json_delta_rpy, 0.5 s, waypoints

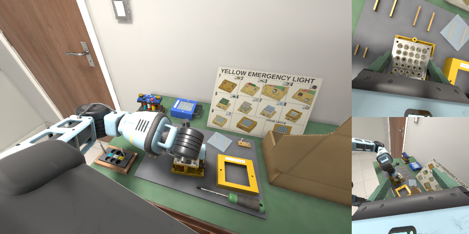R 376 -186 1349, 41 84 -35, 88 -25 41, 110. L 435 143 945, 44 15 -88, 29 -96 -1, 96. Base. Camera 130 39 1416, 67 35 -66, 46 -89 0

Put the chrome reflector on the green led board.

{"right": {"position": {"x": -0.1, "y": 0.1, "z": 0.0}}, "left": {"position": {"x": 0.3, "y": -0.4, "z": -3.2}, "grip": 0.84}}
